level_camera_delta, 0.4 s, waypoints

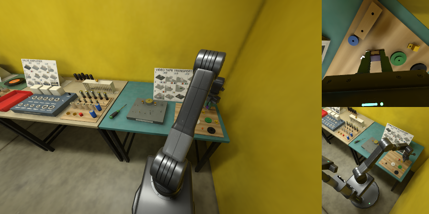R 388 607 643, 0 100 0, 52 0 -85, 21. Base. Head 8 43. Camera 1527, 0 69 72, 100 0 0

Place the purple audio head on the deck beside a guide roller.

R455494511500448500479 B500500500
